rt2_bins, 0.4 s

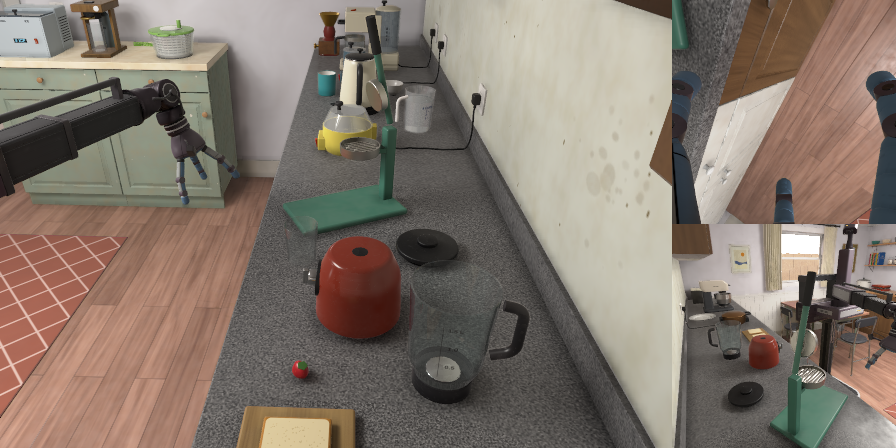R 664 -478 82, -8 -36 -93, 22 90 -37, 142, tips 0 -82 147, 71 41 147, -71 41 147. Camera -603 -652 692, 85 -11 -51, -13 -99 1

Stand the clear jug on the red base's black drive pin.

0 66 87 144 94 135 108 0 128 128 128 128 128 128 128 128 128
